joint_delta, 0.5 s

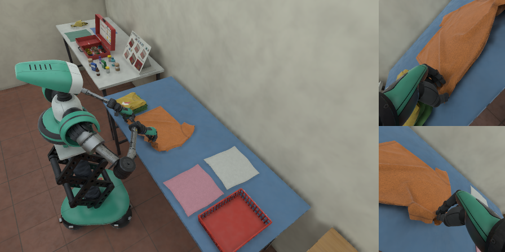R joints 42 57 -62 124 24 -71 66, 451 -163 110, 5 0 -100, 100 1 5, 0, tips 14 40 125, 22 48 125, 7 52 126, -13 47 121, -27 49 109. L joints 28 58 -59 116 19 -51 52, 425 171 16, 3 0 -100, -97 25 -3, 25, tips 15 -26 124, 21 -66 126, 4 -66 125, -12 -67 121, -27 -69 110. Torso joints 306. Base. Camera -50 -1226 1395, 44 56 -70, 83 -56 7

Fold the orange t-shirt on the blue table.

R501499500499501499500500t507542476i495479488m498488494r500500500l500500500 L505490499485505504492482t500491500i500512500m500510500r500510500l500511500 B500500500
